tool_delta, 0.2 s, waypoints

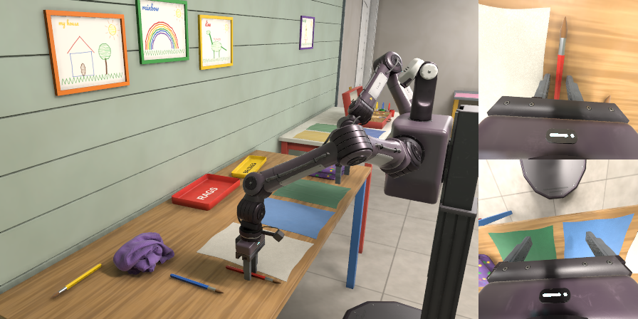R 421 547 1478, 0 100 0, -51 0 -86, 110. L 37 694 1026, 0 100 0, -45 0 -89, 32. Base. Camera 1486, 0 31 95, 100 0 0

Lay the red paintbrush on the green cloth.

R500500500500500500500 L500500500500500500495
